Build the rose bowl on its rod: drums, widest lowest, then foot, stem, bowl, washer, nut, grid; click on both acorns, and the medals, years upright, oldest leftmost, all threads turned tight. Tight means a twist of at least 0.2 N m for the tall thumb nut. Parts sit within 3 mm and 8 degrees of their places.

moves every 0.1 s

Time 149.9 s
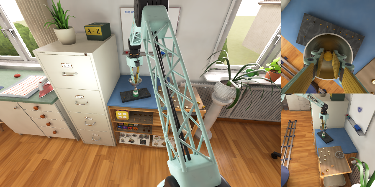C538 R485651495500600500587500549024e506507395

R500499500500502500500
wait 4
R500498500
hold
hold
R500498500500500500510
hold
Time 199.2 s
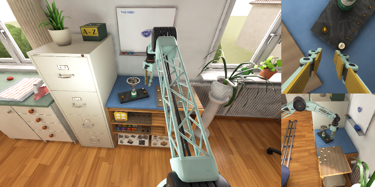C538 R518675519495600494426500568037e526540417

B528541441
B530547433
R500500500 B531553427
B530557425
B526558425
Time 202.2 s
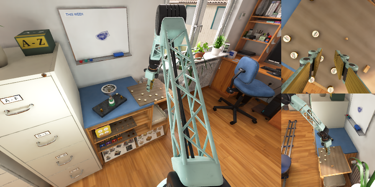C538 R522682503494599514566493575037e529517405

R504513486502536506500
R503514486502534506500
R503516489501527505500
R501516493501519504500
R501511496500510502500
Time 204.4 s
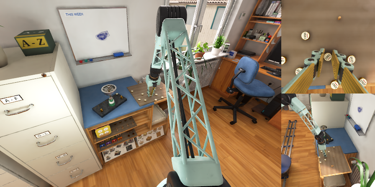C538 R524695496494598521596500527022e530519406

R495492500500496499500
R489484500499491498500
R477481499498481495500
R465485500497471494500
R458490499496466493500
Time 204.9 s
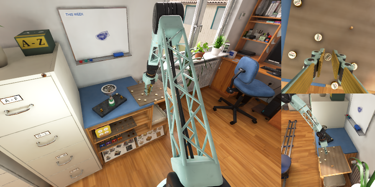C538 R514688496494598517585496552022e524516404

R457493500496465494500
R457496500496464495500
R457497500496464497500
R458497499496464498500
R458498499496464498500
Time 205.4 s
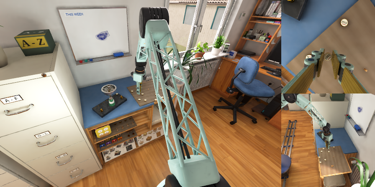C538 R492685496496600507534495594022e509521405

R458498499496464499500
R457498500496465500500
R457499500495465501500
R458499500495464501500
R458498500496464502500
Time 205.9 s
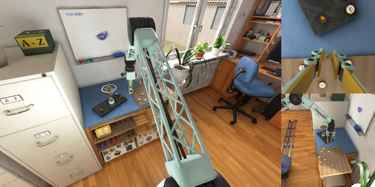C538 R469684496497600495468503595022e496530407

R458498499496464503500
R457499499496464504500
R457500499495464504500
R457500498495464505500
R457501497495465506500
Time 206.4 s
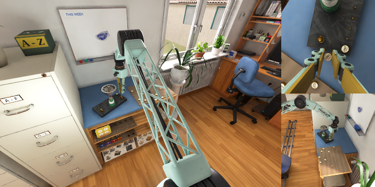C538 R446683496499599485415507553022e482544410

R459504495496466506500
R462507493496469506500
R473510491497479505500
R486511491498489504500
R496507494499496503500
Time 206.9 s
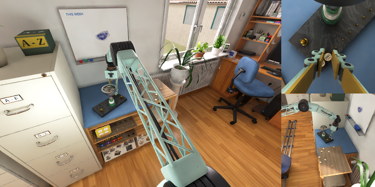C538 R430686492500598478400501508022e472557410

hold
hold
R500500500
hold
R500502499
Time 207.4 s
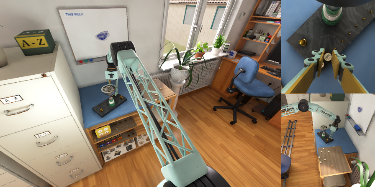C538 R430687492498598478400500508022e473556411

R500504500500499500500
R500506500
R500507500
R500505500
R500504500
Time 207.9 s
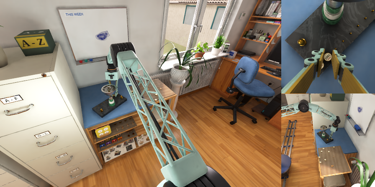C538 R430689492498598478400500507022e472558411

R500505499
R500506499
R500507499
R500508499
hold
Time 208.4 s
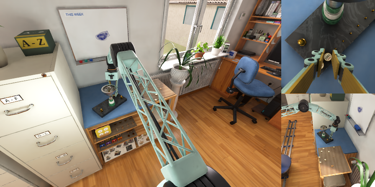C538 R430690492498598478400500507022e472558411

R500507499
R500502499
R500499500500500500500
hold
hold
hold
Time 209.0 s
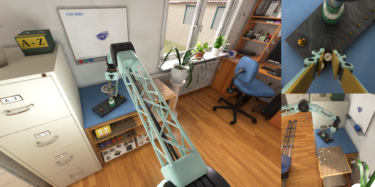C538 R430690491499598478400500507022e472558411

R500500500500500500510
R500500500500500500507
hold
hold
hold
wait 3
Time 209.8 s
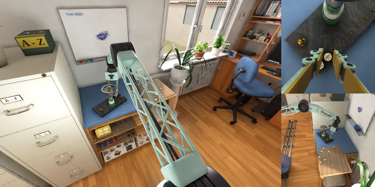C538 R430690491499598478400500507029e472558411

R500494500
R501489501500501500500
R505489505501505499500
R512494509501510499508
R525497510502520498500
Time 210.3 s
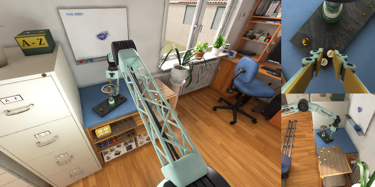C538 R433686494498598480402501518035e474555411

R537498510504529497500
R544498509505535497500
R545499508504537498500
R546498507504537498500
R545499507504536499500
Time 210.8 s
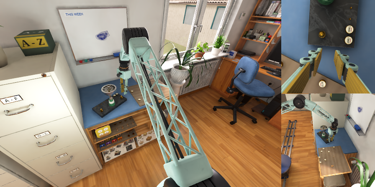C538 R456686498492599490433502574037e490540410

R544499506503536500500
R545499506502536500500
R546500506502536501500
R545500505502537502500
R546501506501537502500
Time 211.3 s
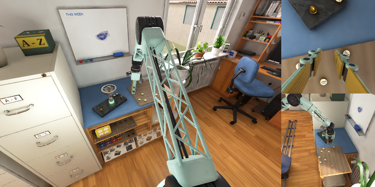C538 R480686501486599502496498600037e506529409

R545501506501536503500
R544505506500536504500
R542507505500534505500
R532510504500526504500
R521511502500516502500
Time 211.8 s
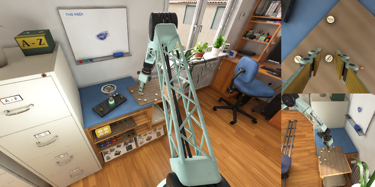C538 R501689503481598511552500586037e522525409

R509508501500507500500
R503503501500502499500
hold
hold
R500506500
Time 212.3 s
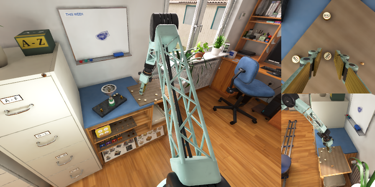C538 R503691504482598512555500584037e523526410

R500512500500499500500
R500511500
R500505500
hold
hold
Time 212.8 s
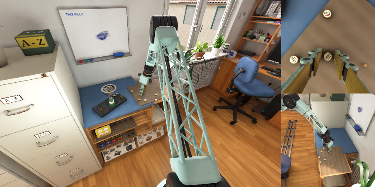C538 R503694504482598512554500584038e523528411

hold
R500500500500500500474
hold
hold
hold
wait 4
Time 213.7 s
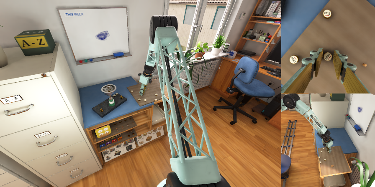C538 R502694504482598512554500584024e523528411

hold
hold
hold
hold
R495491499500497499500
R488483498500492499500
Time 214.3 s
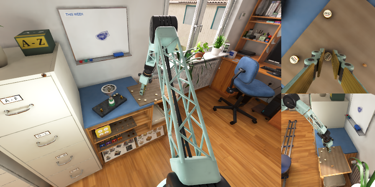C538 R502694503482598511553500585022e523527410

R474478494500481497500
R460482491500471495500
R451486489499466494500
R449489489499465495500
R449492489498464497500
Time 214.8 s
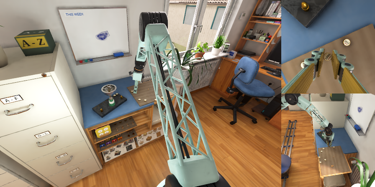C538 R482684499486599503505497600022e509525407

R450493489498463498500
R450494490498464499500
R450494489498464500500
R449495489497464501500
R449495489497464501500
